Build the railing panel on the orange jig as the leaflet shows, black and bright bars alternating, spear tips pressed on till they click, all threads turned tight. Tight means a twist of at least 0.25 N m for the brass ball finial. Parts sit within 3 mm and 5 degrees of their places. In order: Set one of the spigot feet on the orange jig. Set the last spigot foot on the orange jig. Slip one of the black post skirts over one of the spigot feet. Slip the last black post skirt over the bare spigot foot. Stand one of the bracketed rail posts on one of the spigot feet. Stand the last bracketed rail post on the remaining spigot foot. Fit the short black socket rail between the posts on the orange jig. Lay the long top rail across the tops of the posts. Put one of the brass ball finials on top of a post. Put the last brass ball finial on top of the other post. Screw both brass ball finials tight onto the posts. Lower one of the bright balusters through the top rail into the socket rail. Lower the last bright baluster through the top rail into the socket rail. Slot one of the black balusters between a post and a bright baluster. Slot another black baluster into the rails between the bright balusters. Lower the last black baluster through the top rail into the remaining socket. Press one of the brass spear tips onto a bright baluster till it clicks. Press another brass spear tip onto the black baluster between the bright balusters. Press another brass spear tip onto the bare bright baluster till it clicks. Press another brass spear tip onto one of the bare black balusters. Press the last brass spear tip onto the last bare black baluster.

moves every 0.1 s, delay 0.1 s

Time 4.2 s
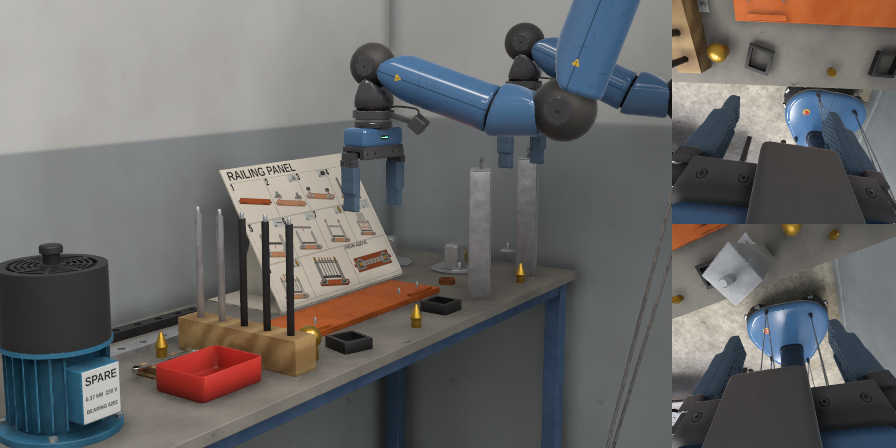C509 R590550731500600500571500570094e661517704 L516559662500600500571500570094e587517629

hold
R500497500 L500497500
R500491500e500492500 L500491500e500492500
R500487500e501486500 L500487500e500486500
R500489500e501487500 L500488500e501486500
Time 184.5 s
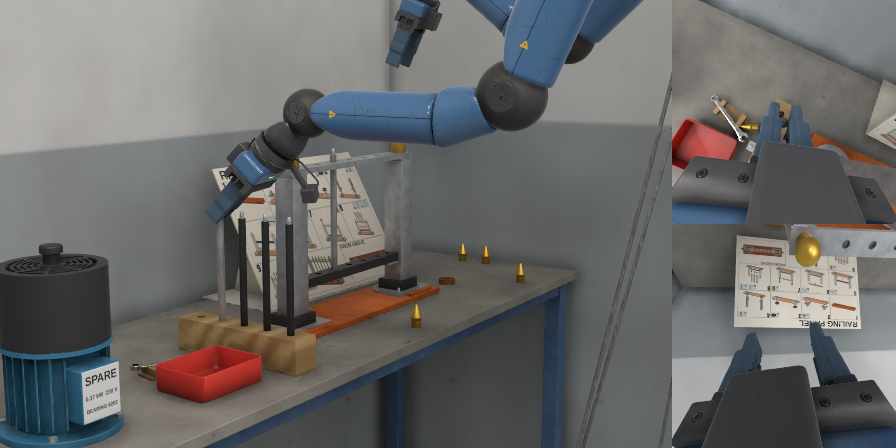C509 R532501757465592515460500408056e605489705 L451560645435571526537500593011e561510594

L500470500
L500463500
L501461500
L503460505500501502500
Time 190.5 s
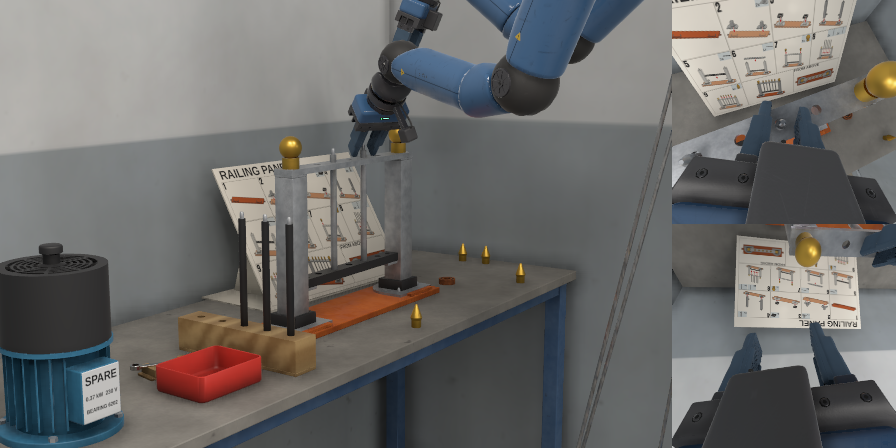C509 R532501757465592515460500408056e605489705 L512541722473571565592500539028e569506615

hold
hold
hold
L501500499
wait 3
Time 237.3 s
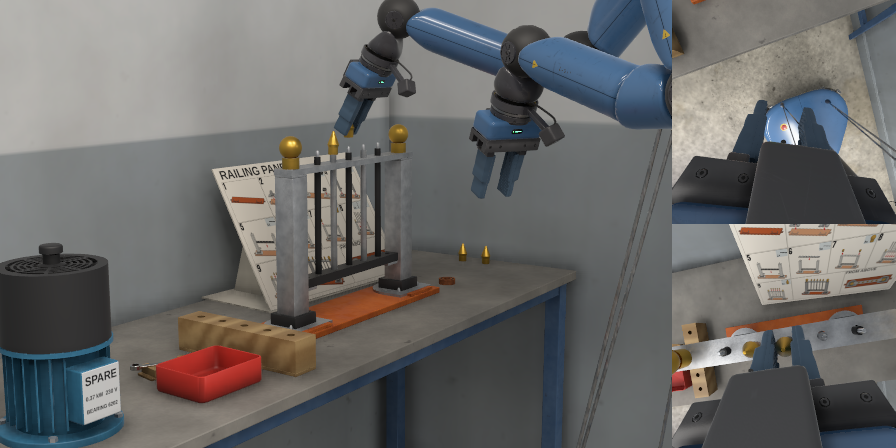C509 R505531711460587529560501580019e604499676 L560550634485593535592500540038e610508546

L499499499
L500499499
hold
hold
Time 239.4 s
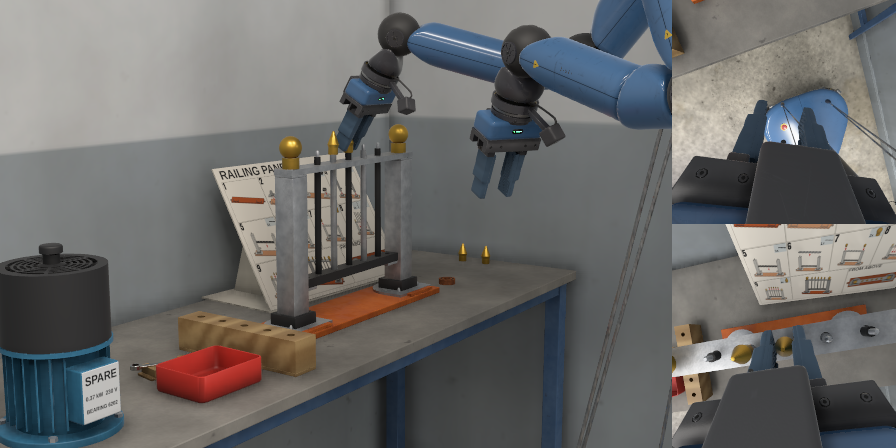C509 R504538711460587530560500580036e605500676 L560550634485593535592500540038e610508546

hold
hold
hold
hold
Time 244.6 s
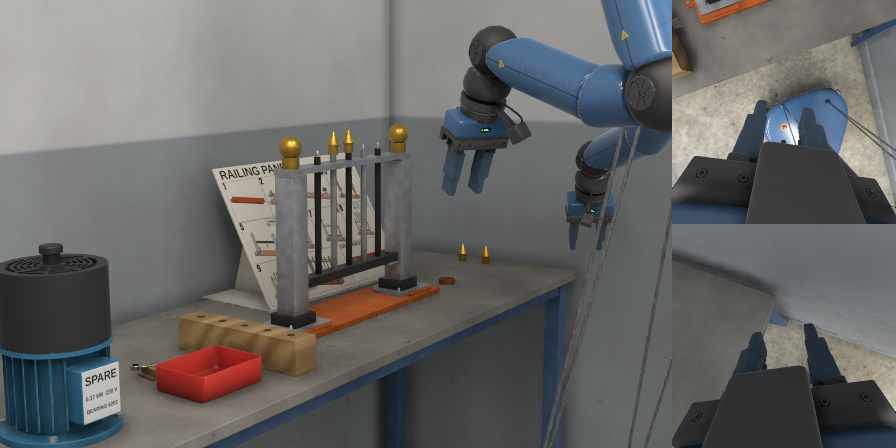C509 R634599782506587549599500487044e643516681 L548550642485593535592500540038e599508555

B539500502
B540500502
B541500502
B541500502
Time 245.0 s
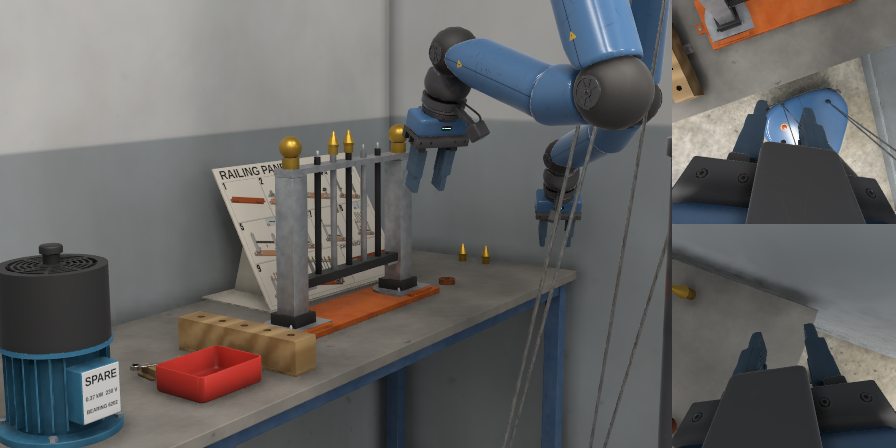C509 R617600794506587549599500488044e625516694 L532550654484593534591500541038e582508568

B540500502
B538500501
B536500501
B534500502
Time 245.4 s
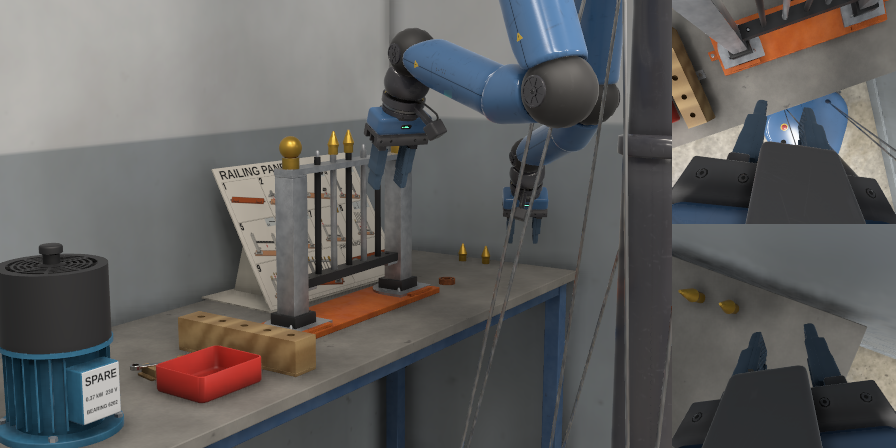C509 R602600805506587549599500488044e611516705 L518550664484593534591500541038e568508579

B531500502
B526500501
B522500501
B517500501
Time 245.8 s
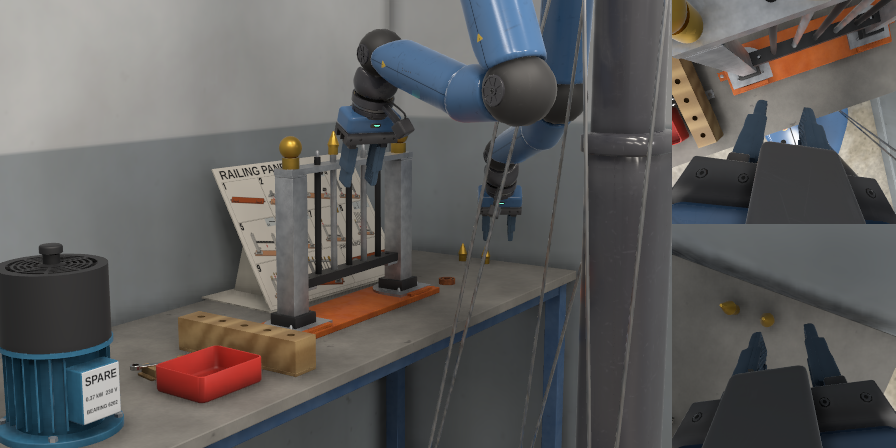C509 R591600812506587549599500489044e600516712 L507550672484593534591500542038e559508586

B512500500
B506500500
hold
hold
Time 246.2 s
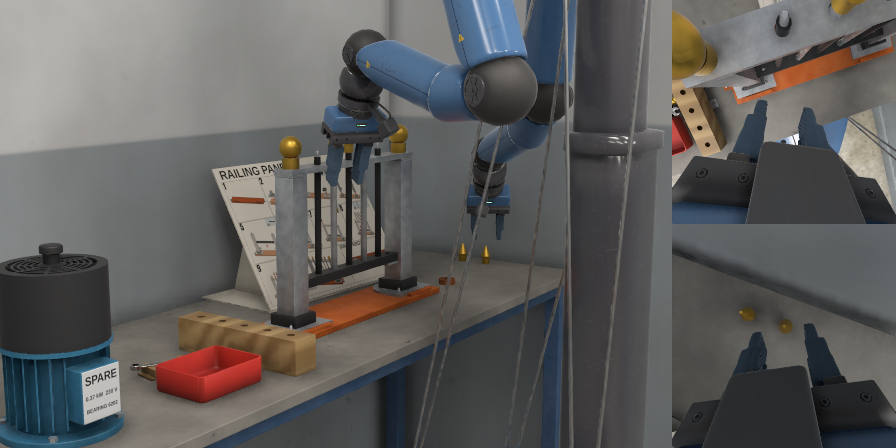C509 R587600815506587549599500489044e598516714 L503550674484593534591500542038e556508588

hold
hold
hold
hold
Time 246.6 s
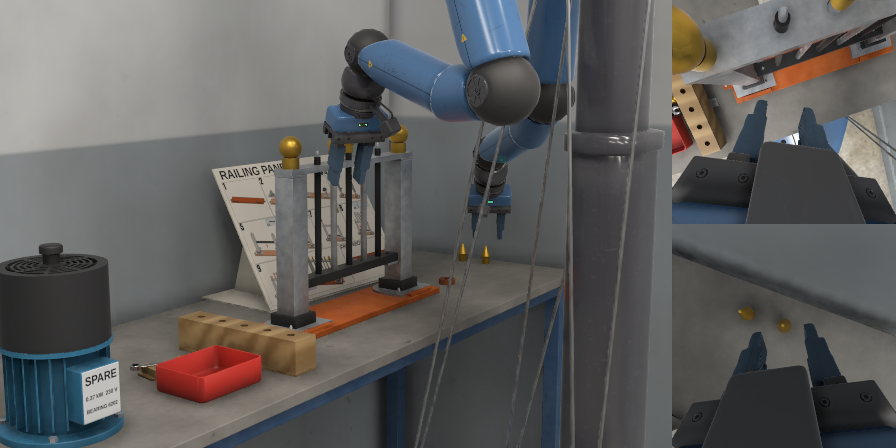C509 R588600815505587550599500489044e598516714 L504550674484593534591500542038e556508588

hold
hold
hold
R501511505
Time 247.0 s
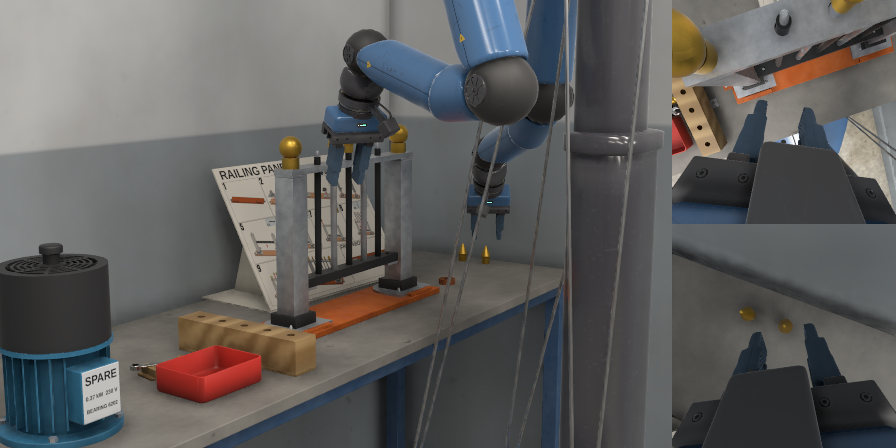C509 R587600815506587549599500489044e598516714 L504550674484593534591500542038e556508588

R501523510
R501526511
R500525510500500500460
R500519508500500500460
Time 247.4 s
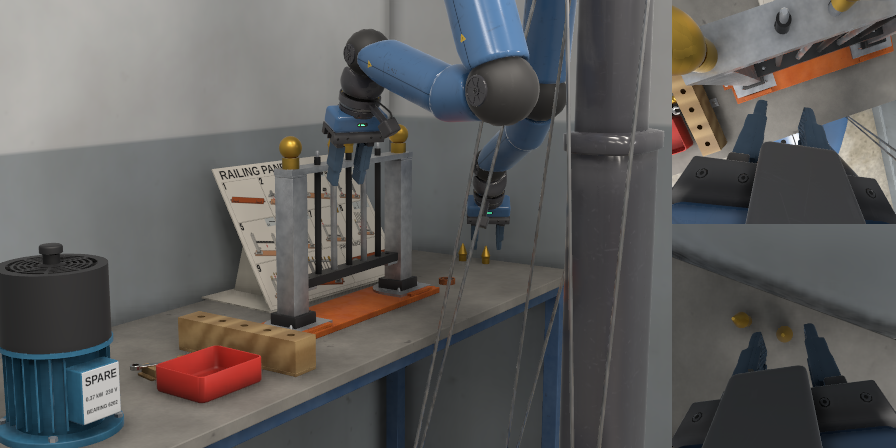C509 R588608818506587550599500489044e596515722 L504550674484593534591500542038e556508588

R501512504500500500460
R501505501
R500500500500500500460
hold
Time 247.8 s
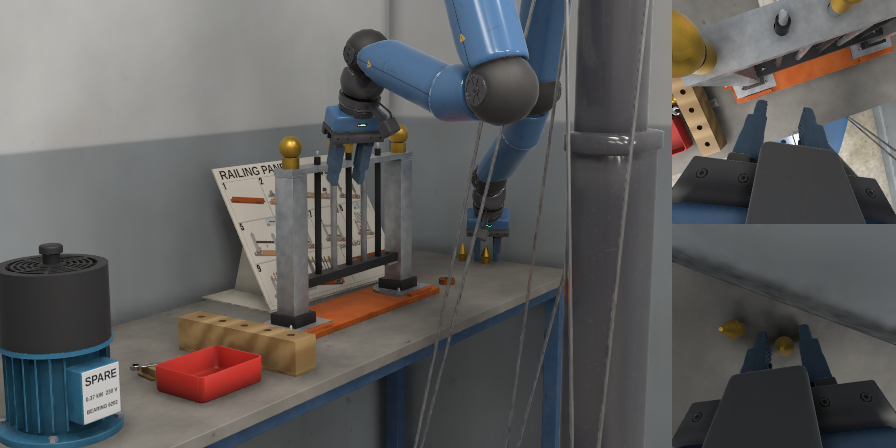C509 R588614821506587550599500489021e595513729 L504550674484593534591500542038e556508588

hold
hold
hold
R500500500
hold
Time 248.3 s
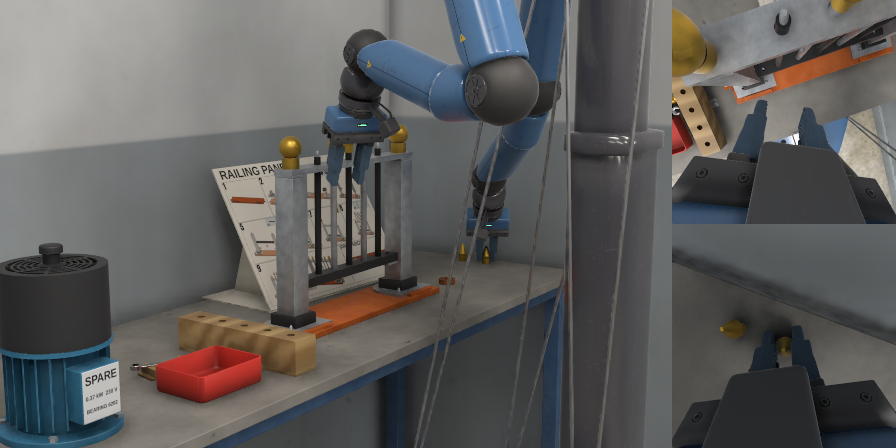C509 R588614821506587549599500489019e595513729 L504550674484593534591500542038e556508588

hold
R500486500
R500471500
R498464498500498500500
R494462495500494500500
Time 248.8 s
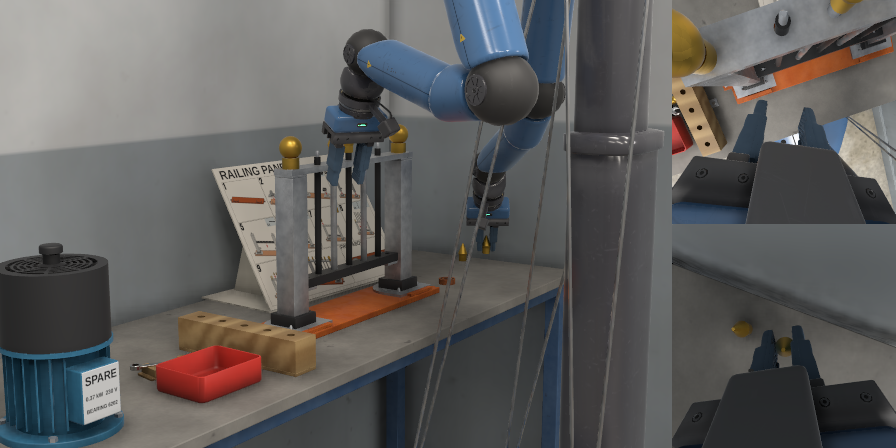C509 R588604820505587549599500490019e597515721 L504550674484593534591500542038e556508588

R484460489501487500500
R476458483501481500500
R472457479500477501500
R471458477499477501500
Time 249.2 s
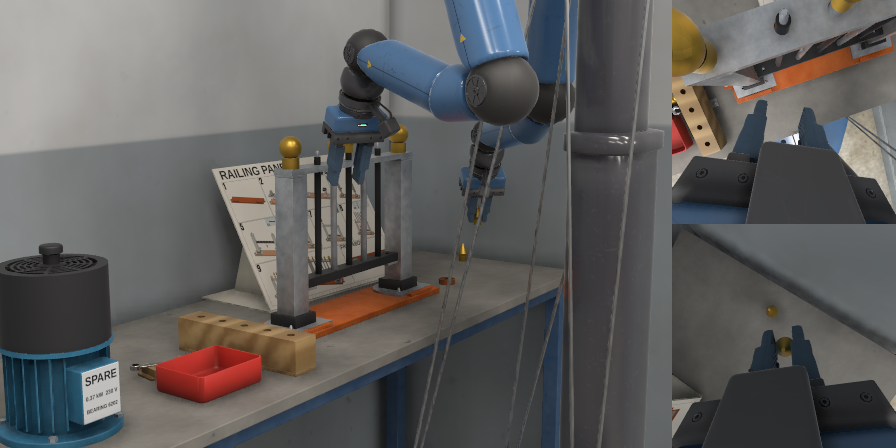C509 R578585813492587549599500516019e599516708 L504550674484593534591500542038e556508588

R470459476500477500500
R469459476500478500500
R469460475500479501500
R469462473500480501500
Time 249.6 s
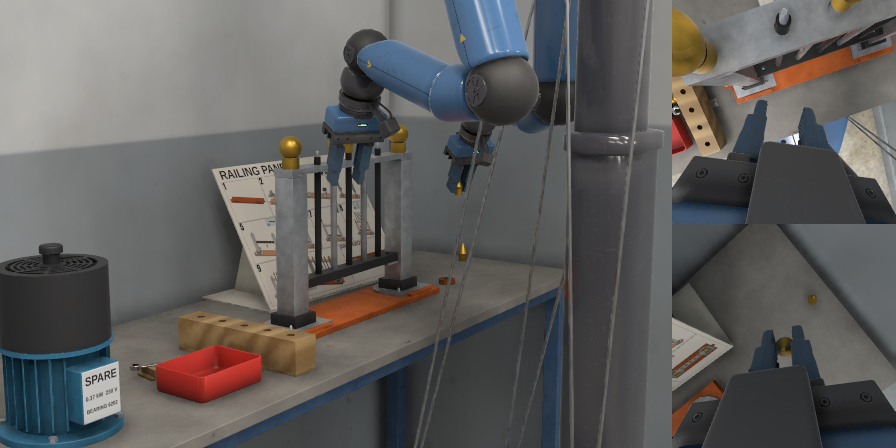C509 R565567803476587544588501547019e601516700 L504550674484593534591500542038e556508588

R468463472500481500500
R468463471499482500500
R468465470499484501500
R468467469500486501500
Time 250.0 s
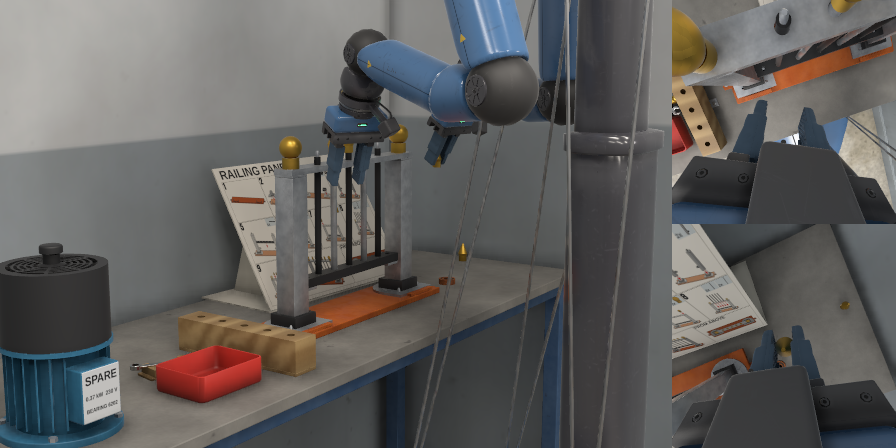C509 R551550790465587536573501569019e603516697 L504550674484593534591500542038e556508588

R467469468500488500500
R466471466500490500500
R465474464500493501500
R466476463500495501500
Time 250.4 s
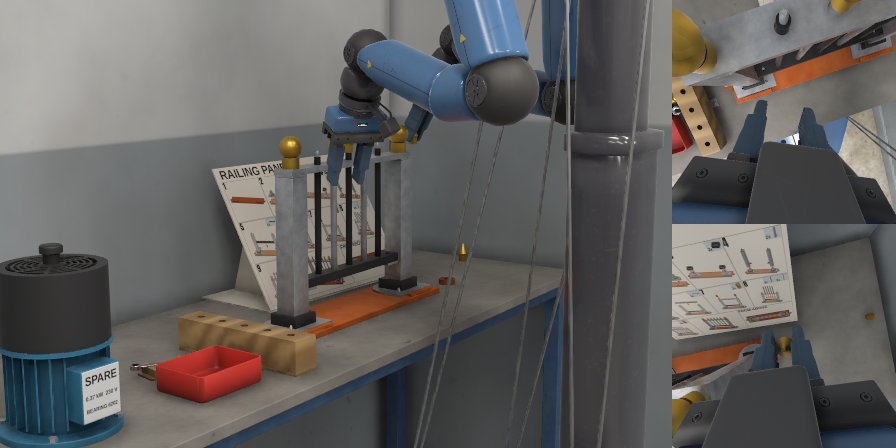C509 R536537775460586531562500579019e606516698 L504550674484593534591500542038e556508588

R467479461
R467483459
R469486457499499500500
R472488454
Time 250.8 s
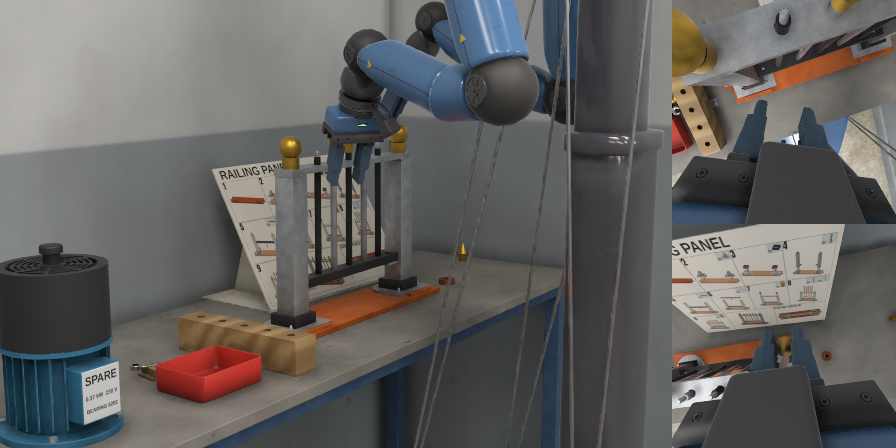C509 R522529757459586530560500580019e606516703 L504550674484593534591500542038e556508588

R477492452500500500500
R481496449
R486501447
R491506448
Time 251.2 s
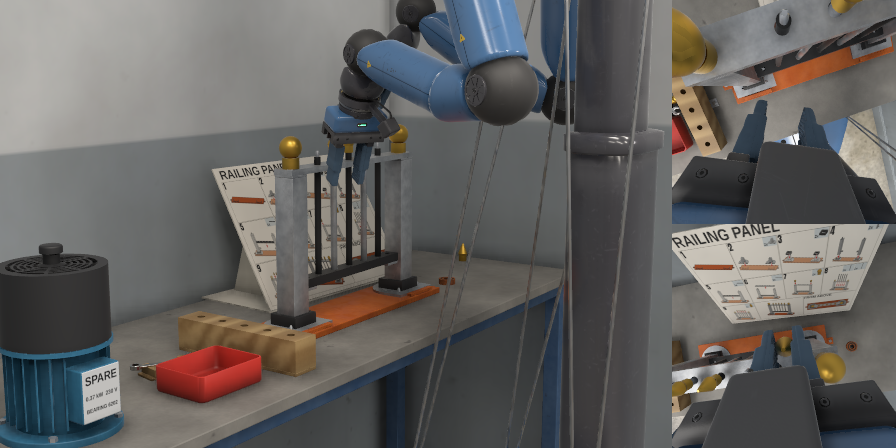C509 R513527735459586531560500580019e605516706 L504550674484593534591500542038e556508588

R497508456499500499500
R500508467
R500505482
R500502494
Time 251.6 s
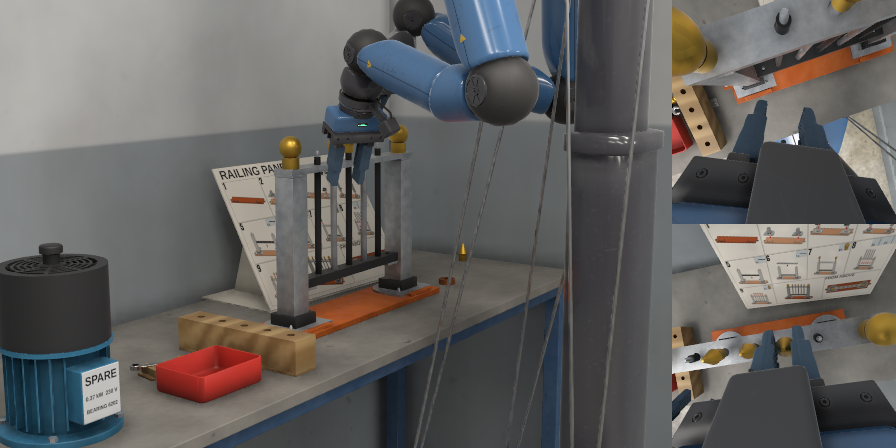C509 R512530720460587530560500580019e606516707 L504550674484593534591500542038e556508588

hold
hold
R499507501
R498512502
R499512501
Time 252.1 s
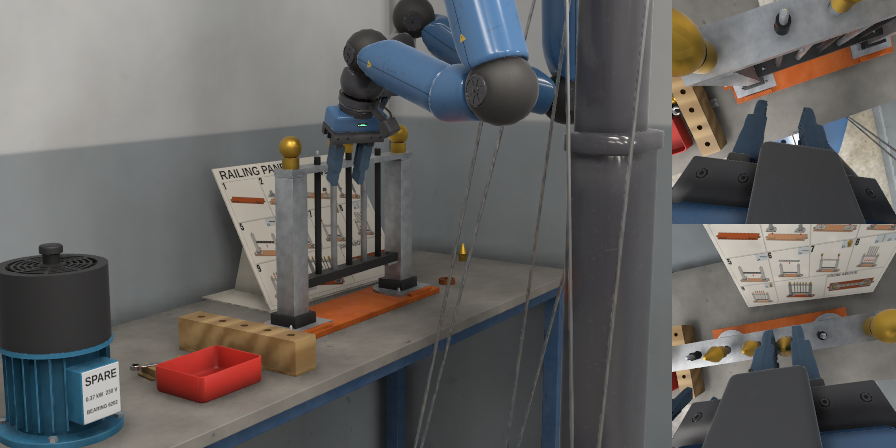C509 R512532720460587530560500580019e607516707 L504550674484593534591500542038e556508588

R500511500
R500511500
R500511501
R500514501
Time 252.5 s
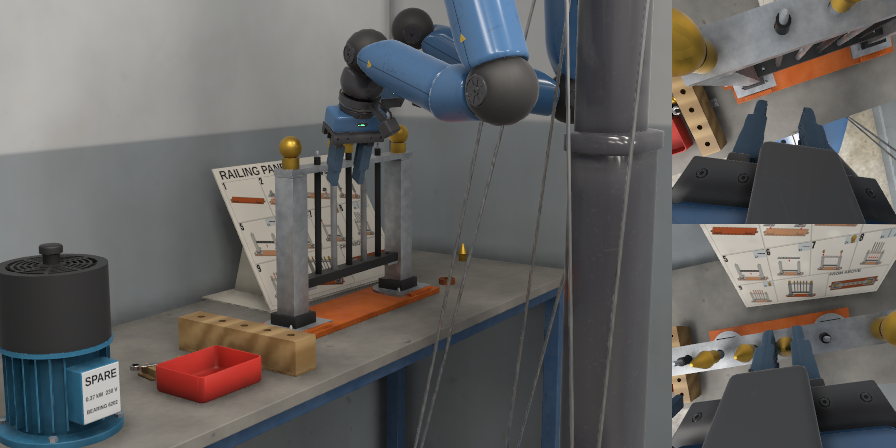C509 R511536721459586530560500580019e609516707 L504550674484593534591500542038e556508588

R500517501
R500514501
R500514501
hold
